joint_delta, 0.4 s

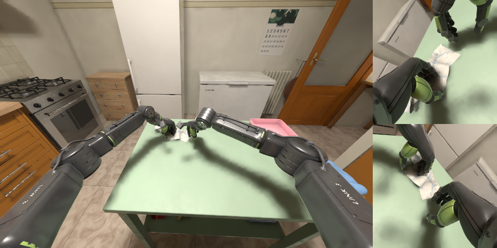R joints 80 19 -81 78 54 -65 44, 615 -15 855, 2 0 -100, 94 33 2, 34, tips 15 22 125, 21 71 126, 4 71 125, -13 72 122, -28 74 110. L joints 74 23 -68 55 80 -58 -18, 667 116 823, 1 -1 -100, -72 69 -1, 35, tips 15 -22 124, 21 -72 125, 4 -71 125, -12 -72 121, -27 -73 109. Torso joints 324. Base. Camera 112 3 1308, 81 2 -58, 2 -100 0

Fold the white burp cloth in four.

R500499500498501501499501t500500500i500500500m500500500r500500500l500500500 L490488503476504509477500t500501500i500500500m500500500r500500500l500500500 B500500500
